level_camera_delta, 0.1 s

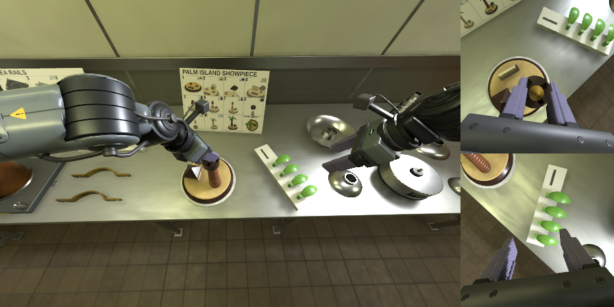R 281 347 226, -29 93 22, 60 0 80, 68. L -61 380 260, 37 88 31, 64 0 -77, 32. Base. Camera 634, 0 83 56, 100 0 0

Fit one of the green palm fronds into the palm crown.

R502515499497491496478 L494478495500500500500 B500500500
